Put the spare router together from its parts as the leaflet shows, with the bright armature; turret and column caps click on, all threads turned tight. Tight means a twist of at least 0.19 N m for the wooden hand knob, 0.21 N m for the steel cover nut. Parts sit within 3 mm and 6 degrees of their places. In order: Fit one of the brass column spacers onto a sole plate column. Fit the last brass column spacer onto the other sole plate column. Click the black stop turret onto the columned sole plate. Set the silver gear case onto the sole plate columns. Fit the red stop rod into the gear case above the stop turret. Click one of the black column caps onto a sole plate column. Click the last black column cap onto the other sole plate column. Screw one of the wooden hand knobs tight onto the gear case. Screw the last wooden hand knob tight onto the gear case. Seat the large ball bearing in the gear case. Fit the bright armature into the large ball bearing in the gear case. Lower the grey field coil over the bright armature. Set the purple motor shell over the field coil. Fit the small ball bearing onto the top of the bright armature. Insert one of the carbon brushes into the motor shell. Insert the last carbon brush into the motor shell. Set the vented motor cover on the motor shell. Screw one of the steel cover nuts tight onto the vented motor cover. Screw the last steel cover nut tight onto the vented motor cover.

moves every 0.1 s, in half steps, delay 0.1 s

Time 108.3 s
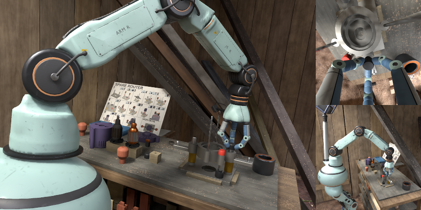C510 R572568460498600500596502526020t500482644i515509645m484509645e506459431

R500496500
hold
R500496500
hold
hold
R500498500
R500500500t500523488i472484480m529484480
Rt500508497i489494495m511494495
Rt500499500i501500500m499500500
Rt500498500i502501500m498501500
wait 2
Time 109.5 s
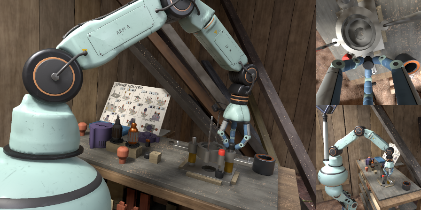C510 R572568460498600500596502526025t500479645i518510646m482510646e505459431

Rt500500499
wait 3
R500490500m501500499
R498474499
R498450499500508500500
R494428499498518499500t500497501i504502500m496502501
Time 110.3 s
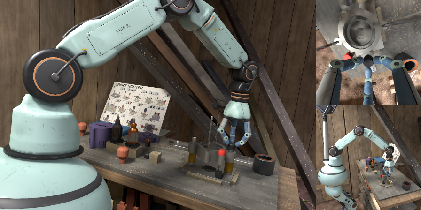C510 R572562460498600500597502524025t500479644i518510645m482510645e504456430

R485412499498528499500t500496501i505503500m495503501
R470404501500534500500t500495502i505503501m495503502
R455414504500534500500t500496501m496502501
R445432510500530500500i502501501
R435462523499528502500m499501500
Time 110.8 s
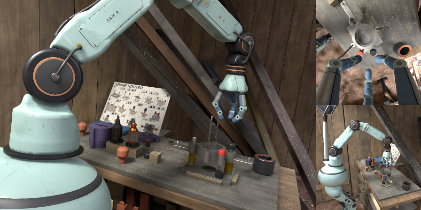C510 R564541461499600500600501499037t500473646i523513646m477513646e494445427

R425488534499530502500
R418510542499532502500
R415524544500534500500
R415540544500534500500
R417552541500536500500
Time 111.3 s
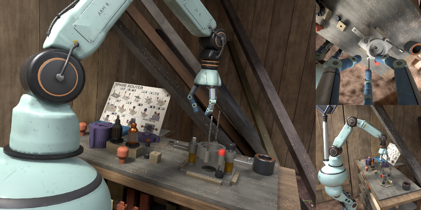C510 R543542470499600499595500469039t500472646i524514647m476514646e481437428

R417562539502536501500
R420564538502536501500
R421566536500536500500
R420568538500538500500
R423568537502538501500
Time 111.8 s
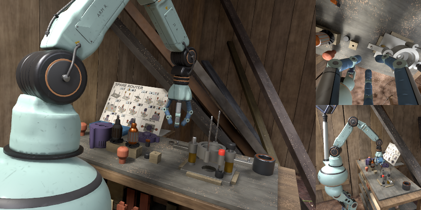C510 R521559480500600499579500439039t500472646i524514647m476514646e474438435

R424570535502536501500
R427574533502536501500
R432578533500536500500
R449572526500532500500
R464566518502526501500
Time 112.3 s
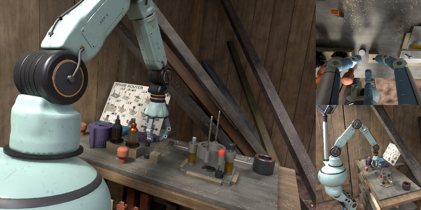C510 R501579489500600499555499416039t500472646i524514647m476514646e472445447

R480550508502516501500
R493534501
R500516500500502500500
hold
hold
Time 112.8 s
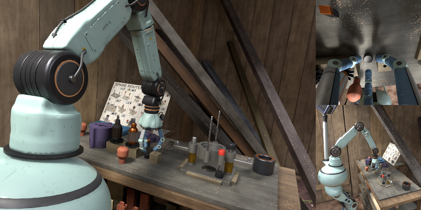C510 R498588490499600499546499411039t500472646i524514647m476514646e473451453

hold
hold
R501512498
R501524498502500501500
R500530500
R500528500
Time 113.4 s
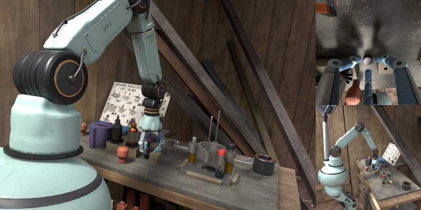C510 R498592490499600500546500411039t500472646i524514647m476514646e473453454

R500516500
hold
hold
Rt500511500i490494500m510494500
hold
Rt500511500i489494500m510494500
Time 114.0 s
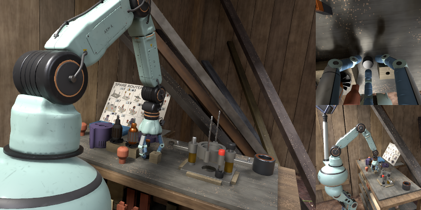C510 R498594490499600500546500411034t500475646i522513647m478513647e475455456

Rt500501499i496499498m503498498
Rt500505496i490495494m509495494
Rt500510494i485492490m515492491
Rt500512494i484492490m515491491
Rt500511495i485493492
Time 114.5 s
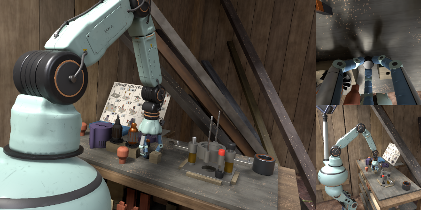C510 R498595490499600500546500411022t500481646i517509646m483509646e475455456

Rm514492492
hold
hold
R500490500
R500476500
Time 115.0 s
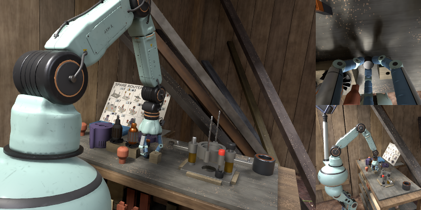C510 R498594490499600500546500411022t500481646i517509646m484509646e475455456

R501458498
R505444498
R522436491
R544434484
R563436478
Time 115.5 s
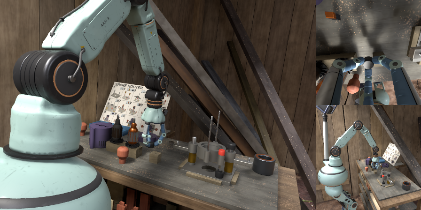C510 R501581489499600500546501411022t500481646i517509646m483509646e472448450

R574438475
R579440473
R582444470498500499500
R582448470
R582450470
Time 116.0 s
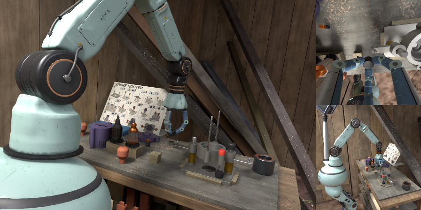C510 R522564482499600500546501411022t500481646i517509646m483509646e476442440

R579458473
R571472475499500497500
R552496482
R530514489
R515524497
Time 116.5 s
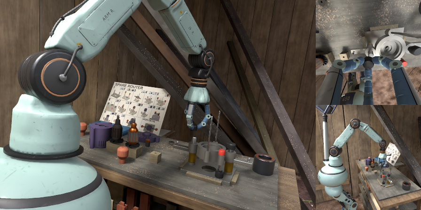C510 R539558476500600500546500411022t500481646i517509646m484509646e483442435

R505524498
R500514500
hold
Rt500511495i486492493m513491493
hold
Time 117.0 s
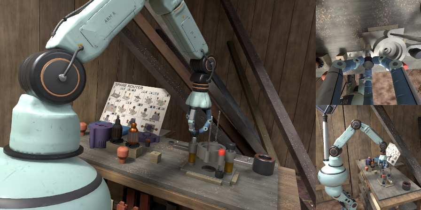C510 R541562476500600500546500411022t500481646i517508646m483509646e486445436

hold
R499504502
R497508501
R498512499500498500500
R500514500
R500516500
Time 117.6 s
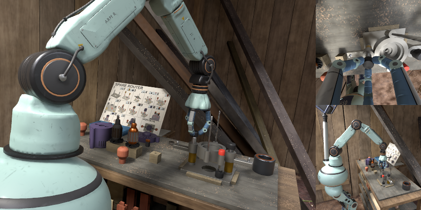C510 R540564476500600500546500411022t500481646i517508646m483509646e486445437

R500516500
R500514500
R500512500
hold
hold
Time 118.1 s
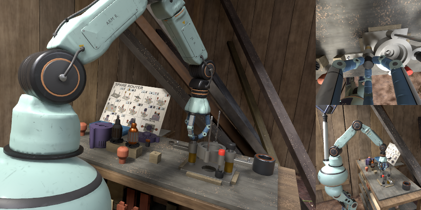C510 R540567476500600500546500411022t500481645i517508646m483509646e487447438

hold
R499508502t500515493i482490490m517489490
R499514502t500524486i470484479m529483479
R500520500t500529481i464480471m535479471
R500524500
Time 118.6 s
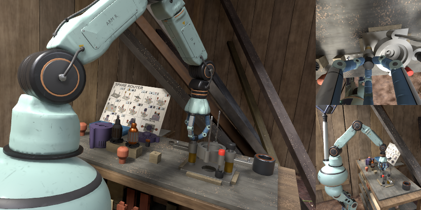C510 R540568476500600500546500411020t500482645i516509645m484509645e488447438

R500528500
R500530500t500527483i464480470m535480471
R500530500
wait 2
R498524499
R498518499
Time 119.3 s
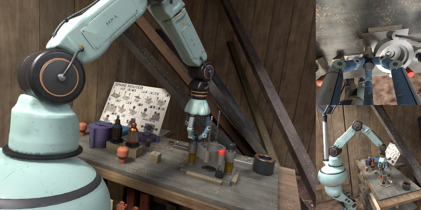C510 R541568476501600500546500411020t500483644i516509644m484509644e488448438

R500512500
R500504500
R498498499
R498496499
R500496500
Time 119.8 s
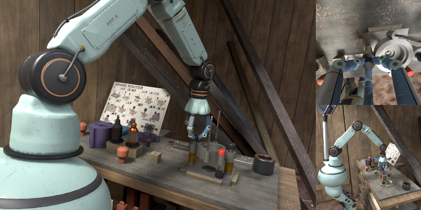C510 R541568476500600500546500411020t500483644i516509645m484509644e487447438

hold
hold
R498498499
R498500499t500521488i471484479m528483480
Rt500508497i489494495m511494495
Rt500499500i501500500m499500500
R500502500t500498500i501501500m498501500
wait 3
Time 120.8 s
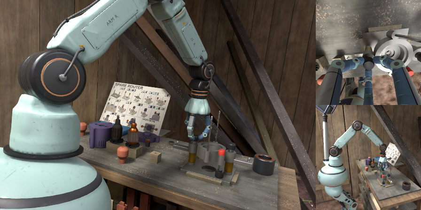C510 R540568476500600500546500411025t500480645i519511646m482511645e488447438

hold
R500488500
R498476499500498500500t500500499
R487466498500488500500
R473462500500476500500t500494501i506503500m495503500
R451472500500460500500t500486502i512507501m489506501
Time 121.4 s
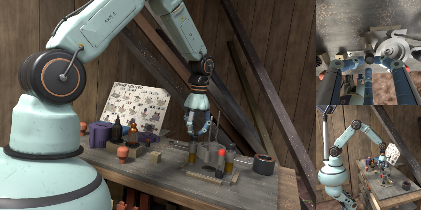C510 R539562476500600500552500414025t500480644i518511646m481511645e485445437

R428484500500448500500t500487502m489506501
R413496499500438500500t500491501
R404502499499434502500t500496501i504502500m496502501
R403508498499432502500
R403510498499432502500
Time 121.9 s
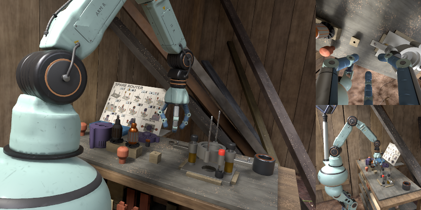C510 R515560475500600500591500459054t500465646i531517646m470517647e471435433

R403512498499432502500t500499500
R403514498500432500500
R404516499500432500500
R406520499499432502500
R411528499499436502500
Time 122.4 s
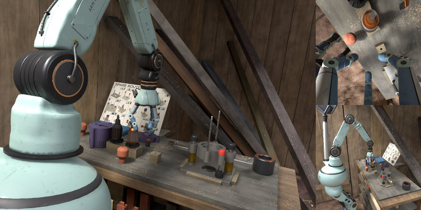C510 R491564474501600500599499516055t500464646i531518646m469518647e461431432

R421534500499442502500
R438544498499456502500
R456550498501472503500
R476546499
R491534500
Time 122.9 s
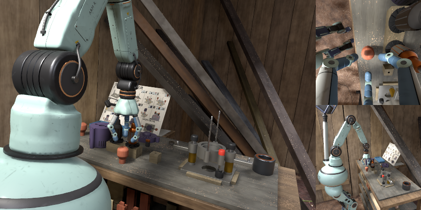C510 R474574473500600500584500555055t500464646i531518646m469518647e457433437

R499516502500500500500
hold
R500500500
hold
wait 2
R502508501
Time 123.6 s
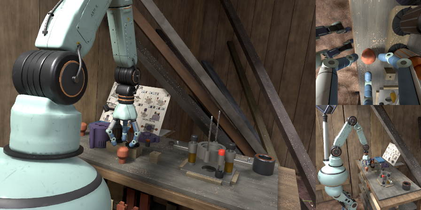C510 R473578473500600499584501555055t500464646i531518646m469518647e458436441

R502516501
R502528501
R500534500
R500530500
R500522500
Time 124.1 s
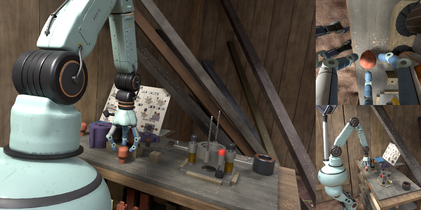C510 R474585473500600499584501555055t500464646i531518646m469518647e460440446

hold
hold
hold
Rt500512500i490494500m511494500
hold
Rt500512500i490494500m511494500
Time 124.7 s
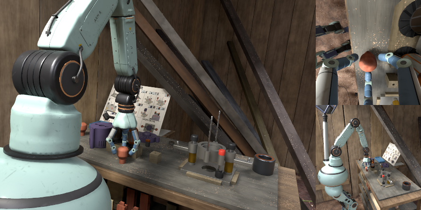C510 R474586474500600500584501555044t500470647i527515647m474515647e461441447

Rt500501500i499500500m502499499
R500502500t500507497i490495496m510494495
Rt500515493i481489490m519488489
Rt500520490i475486486m525485485
Rm525486486
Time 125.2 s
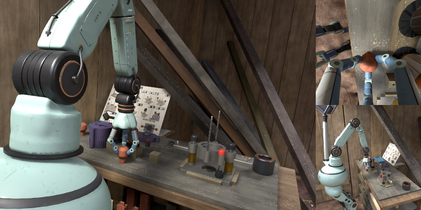C510 R474586473500600499584501555036t500474646i524513646m478513646e461441448

hold
Rt500519492m524486487
Rt500518492
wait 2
R500486500
R501474498
R505462494500494500500
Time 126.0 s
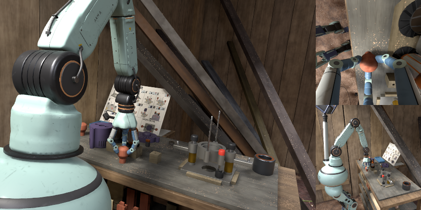C510 R474585474500600500584501555036t500475646i523513646m478513646e461441447

R517456488500484500500
R539456477500470500500
R559462463500460500500
R576468451500450500500
R586470445498444499500
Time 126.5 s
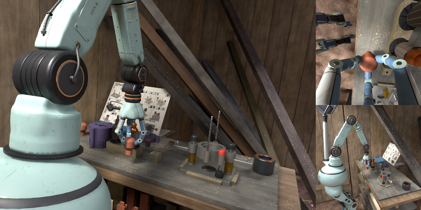C510 R482574469499600500571500570035t500475646i523514646m478512646e461434436

R588472442498442499500
R590472442498440499500i476485487m525488487
R592472443499440497500
R592472442499440497500
R591474441498440499500
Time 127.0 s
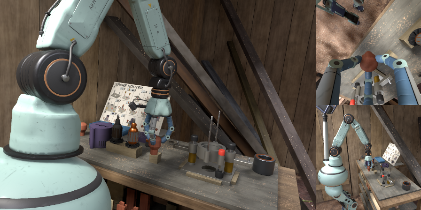C510 R505566454499600500524500597035t500475646i524513646m478513646e468431426

R591474441498440499500
R592474443499442497500
R593474444499440497500
R596476448498440499500
R597480455498442499500
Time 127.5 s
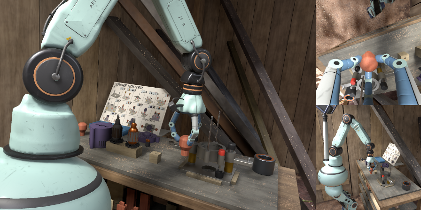C510 R530559439499600501469499595035t500475646i524513646m478513646e477431419

R600486470498442499500
R604492490499440497500
R604494517499440497500
R600494537499442497500
R597496552499442497500
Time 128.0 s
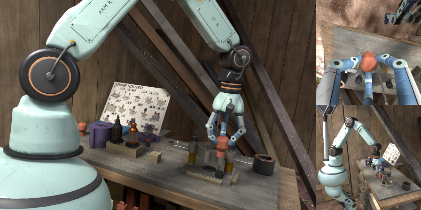C510 R560555435499600500420499560035t500475646i524513646m478513646e495442419

R591496560501442498500
R585498559501444498500
R576504554501450498500
R558514541501460498500
R537524528501472498500
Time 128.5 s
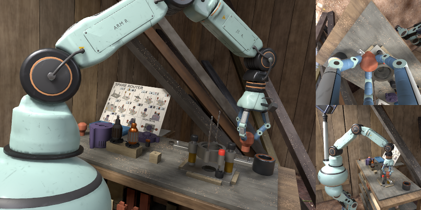C510 R583555450499600500401499514035t500475646i524513646m478513646e509459425

R518528514501486498500
R504526504
R500514500
R500506500500500500500
R500500500
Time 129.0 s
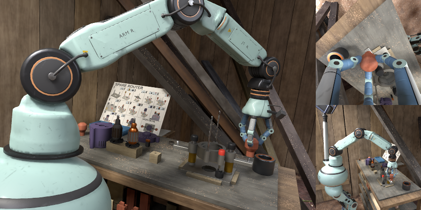C510 R586561453500600500400500505035t500475646i524513646m478513646e512464426

hold
hold
R500500500500494500500
R500502500500488500500
R499502502500484500500
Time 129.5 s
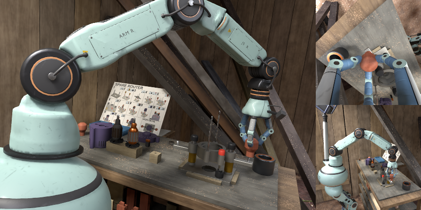C510 R586561453500600500400500503035t500475646i524513646m478513646e512463426

R499504502500482500500
R502508501500486500500
R500512500i475487486
R500512500
R500512500
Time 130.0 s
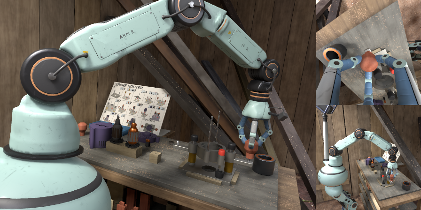C510 R586563453499600500400499491035t500475646i524513646m478513646e512464427

R500512500
R500512500
hold
hold
R500504500500546500500
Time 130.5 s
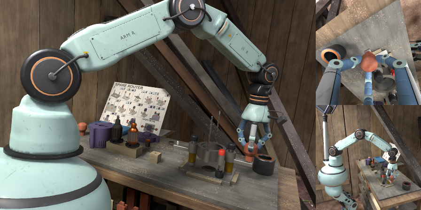C510 R586566453500600500400500491035t500475646i524513646m478512646e513466427

R501504498500592500500
R501502498500608500500
R499502497500612500500
R499502497500612500500
R499502497500610500500
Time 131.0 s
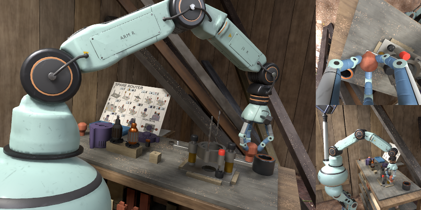C510 R587566453500600500420500560035t500475646i524513646m478513646e513466427

R499502497500610500500
R499502497500612500500
R497502496500610500500
R497502496500612500500
R496502498500612500500
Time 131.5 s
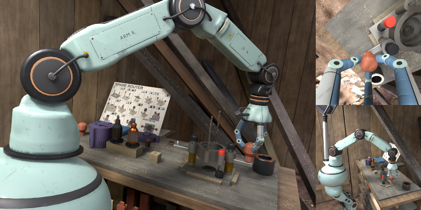C510 R586566453500600500510500599035t500475646i524513646m478513646e513465427

R496502498500610500500
R496502498500610500500
R496502498500610500500
R496502500500612500500
R496502500500610500500
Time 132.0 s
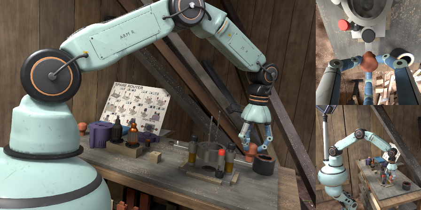C510 R586566452500600500591500542035t500475646i524514646m479514646e512465427

R497502501500610500500
R496502503500612500500
R496502503502610501500
R499502502502610501500
R499500502500610500500
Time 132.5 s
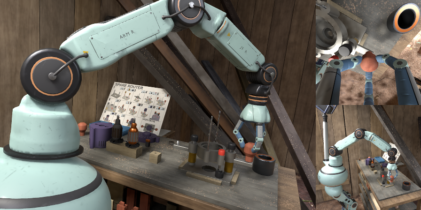C510 R586566453500600500582500443035t500476646i524514646m479514646e512464427

R499500502500612500500t501517493m523487488
R499500502502612501500
R499500502502612501500
R501502503500610500500
R501502503500610500500t501513495i479490491m517490492
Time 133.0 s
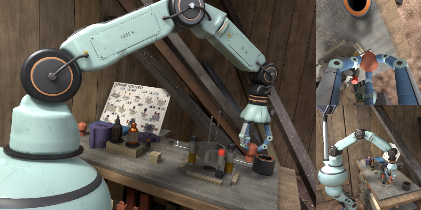C510 R586566453499600500494500400035t500475646i525513646m479513646e512465427

R502500501500610500500t500505499i493497498m506497498
R502502501500604500500t500499500i501500500m499501500
R500502500500566500500t500497500i503502500m498502500
R500502500500524500500t500495500i504503500m496502500
Rt500494500i504504500m493503500
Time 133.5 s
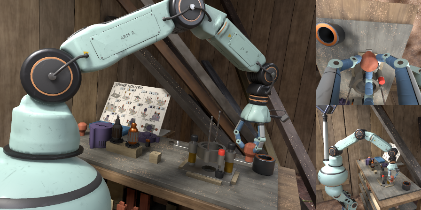C510 R586566453499600500419499442040t500472646i527514646m478515646e513466427

Rt500495500i502502500m494502500
Ri500501500
R500500500500492500500
R500500500500456500500
R500500500500418500500
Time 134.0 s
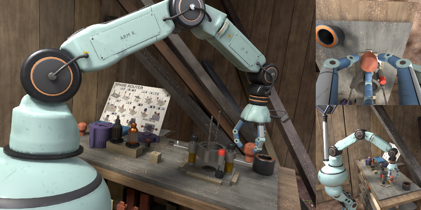C510 R586566453499600500419499442052t500466646i530517646m471517646e513466427

R500500500500400500500
R500500500500396500500
R500500500500396500500
R500500500500396500500
R500500500500398500500
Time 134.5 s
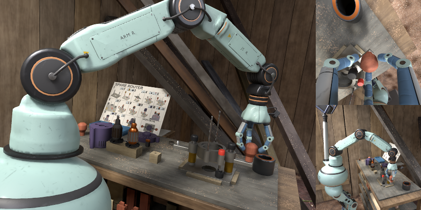C510 R586566453500600500502500400052t500466646i530517646m471517646e513465427

R500500500500396500500
R501502498500394500500
R501502498500394500500
R498500499499396502500
R498500499499396502500
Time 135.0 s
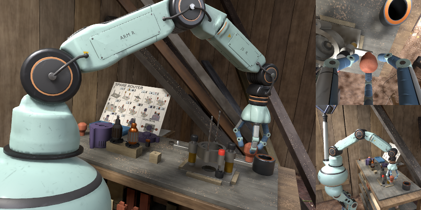C510 R586566453500600500584500446052t500466646i530517646m471517646e513465427

R500500500500396500500
R500502500500396500500
R500500500500396500500
R500500500500394500500
R500500500500396500500
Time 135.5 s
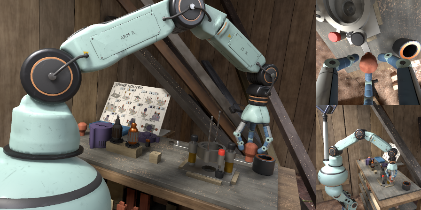C510 R586566453500600500592500539052t500466646i530517646m471517646e512465427

R500502500498396499500
R500502500498396499500
R500500500499396502500
R500500500499396502500
R501500498500396500500
